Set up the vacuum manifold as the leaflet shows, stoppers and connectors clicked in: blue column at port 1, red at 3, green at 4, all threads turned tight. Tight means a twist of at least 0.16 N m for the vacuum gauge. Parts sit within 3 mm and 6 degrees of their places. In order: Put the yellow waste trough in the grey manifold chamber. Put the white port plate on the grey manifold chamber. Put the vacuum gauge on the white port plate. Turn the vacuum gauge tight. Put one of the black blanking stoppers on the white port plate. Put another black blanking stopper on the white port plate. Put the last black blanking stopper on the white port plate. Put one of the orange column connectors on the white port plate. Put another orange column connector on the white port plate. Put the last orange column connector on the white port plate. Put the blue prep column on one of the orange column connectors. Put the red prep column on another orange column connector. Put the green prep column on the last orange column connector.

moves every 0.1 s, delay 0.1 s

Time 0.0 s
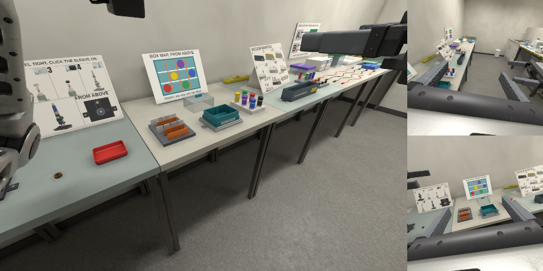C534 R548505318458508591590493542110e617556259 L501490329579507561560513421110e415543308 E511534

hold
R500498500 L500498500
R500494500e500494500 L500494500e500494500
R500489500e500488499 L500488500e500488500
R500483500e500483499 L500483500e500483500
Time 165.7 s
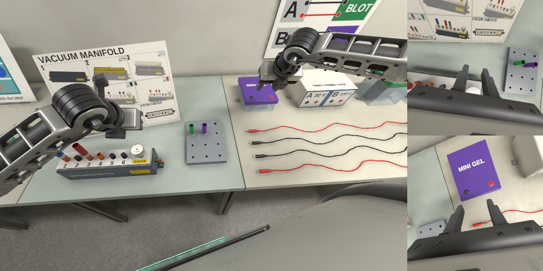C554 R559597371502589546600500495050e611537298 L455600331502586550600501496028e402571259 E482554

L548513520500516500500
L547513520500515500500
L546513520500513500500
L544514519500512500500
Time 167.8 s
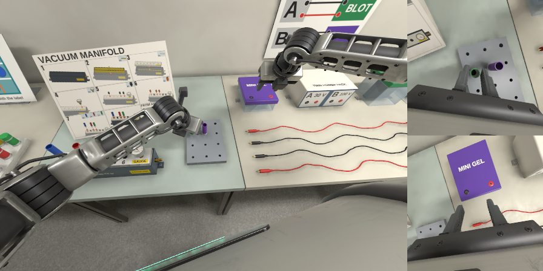C554 R559597371502589545600500495050e611536298 L492622346520587546591500460017e428575272 E482554

hold
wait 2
L500489500
L497478499500499500500
L484476495500498500500
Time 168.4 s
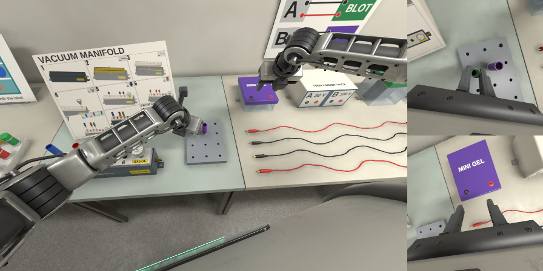C554 R559597371502589545600500495050e611536298 L492619346520587546592500460017e427574273 E482554

L469479491500496500500
L459480487500494500500
L456479485500492500500
L455479484499490500500
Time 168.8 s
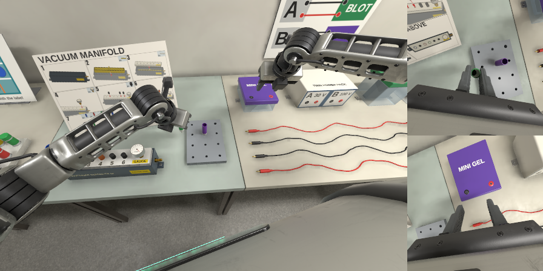C554 R559597371502589545600500495050e611536298 L480610343518586547594500465017e417572269 E482554

L454479484499489500500
L454480483500489500500
L454483480500488500500
L454486478500488501500
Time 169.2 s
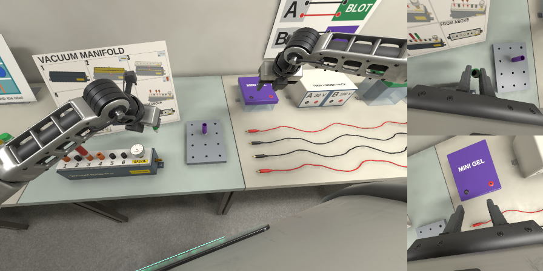C554 R559597371502589545600500495050e611537298 L458600334509586549598500482017e400568258 E482554

L454490476499489501500
L455494474499489500500
L456497472500490500500
L458499472500491500500
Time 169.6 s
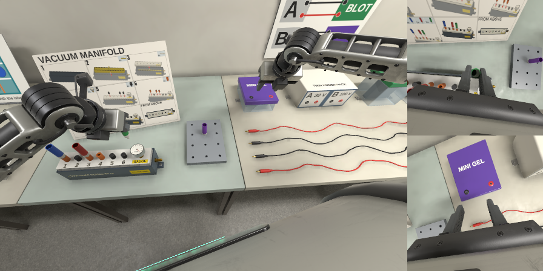C554 R559597371502589545600500495050e611536298 L438596324500587550600500499017e388564243 E482554

L462500475500493500500
L472502481500495500500
L483503489
L493503496
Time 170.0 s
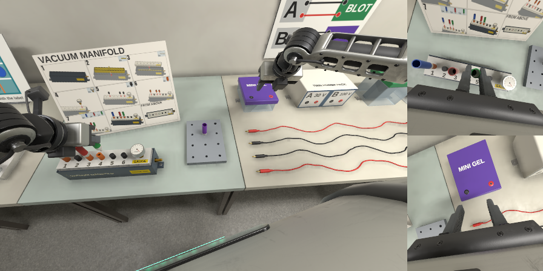C554 R559597371502589546600500495050e611536298 L423597314496586550600500509017e381560230 E482554

hold
hold
L500500500
hold
L500502500
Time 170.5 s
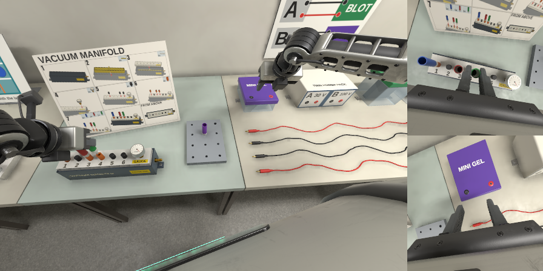C554 R559597371502589545600500495050e611536298 L422597313496587550600500509017e381560229 E482554

L500504500
L500506499
L500506500
L500507500
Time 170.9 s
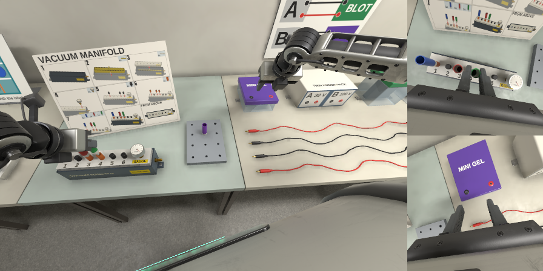C554 R559597371502589545600500495050e611536298 L422599313496587550600500508017e381560229 E482554

L500507500
L500506500
L500505500
L500503500
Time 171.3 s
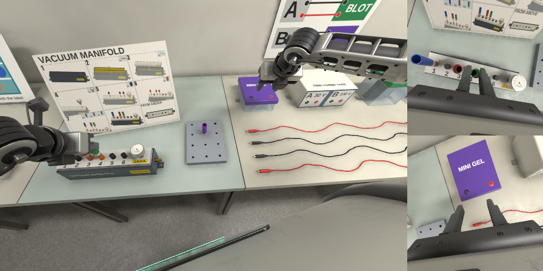C554 R559597371502589545600500495050e611537298 L422602313496587550600500509017e382561228 E482554

hold
L500501500
hold
L500501500499500500510
L500500500499500500508
hold
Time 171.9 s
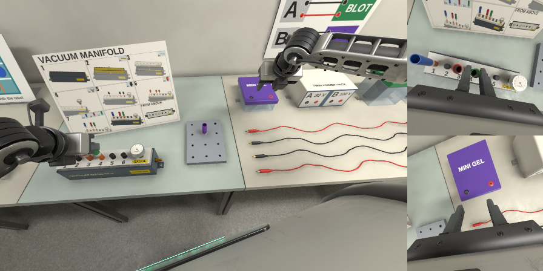C554 R559597371502589546600500495050e611537298 L422602313496587550600500509027e382561228 E482554

hold
hold
hold
L500483500
L500468500
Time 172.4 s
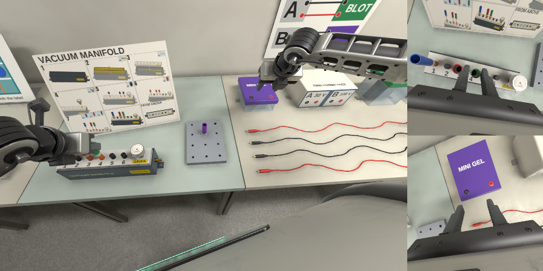C554 R559597371502589545600500495050e611536298 L422601313496587549600500509025e381560229 E482554

L499464498
L496468495500500500510
L490470489
L484473483500500500512
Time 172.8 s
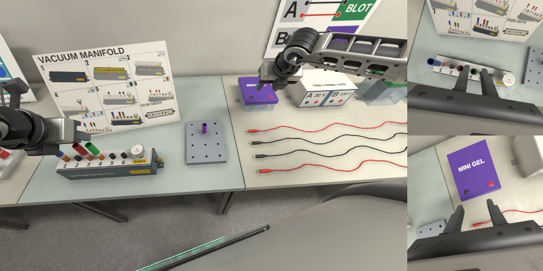C554 R559597371502589545600500495050e611536298 L422588312496587550600500509034e380556230 E482554

L480477478
L479480477500500500505
L484485481
L489491488
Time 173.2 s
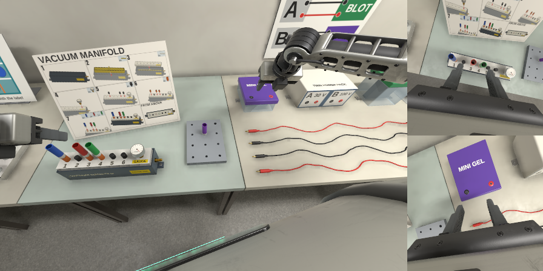C554 R559597371502589546600500495050e611536298 L413576303496587550600500509051e375544216 E482554

L495496494
L498499498
hold
hold
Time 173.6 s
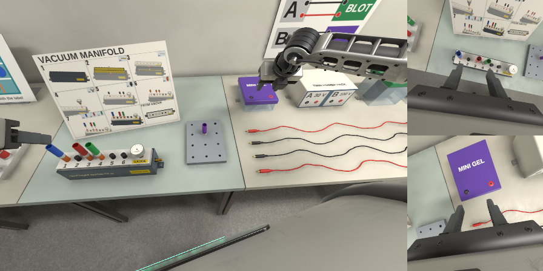C554 R559597371502589545600500495050e611537298 L411575300496587550600500509051e375542214 E482554

hold
hold
hold
hold
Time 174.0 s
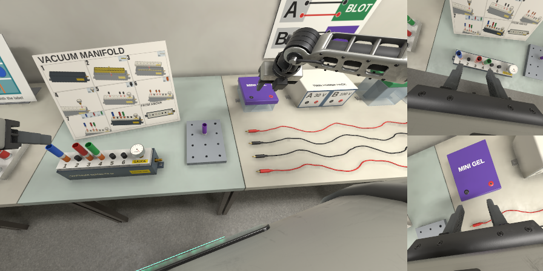C554 R559597371502589545600500495050e611536298 L411575300496587550600500509051e375542214 E482554

hold
hold
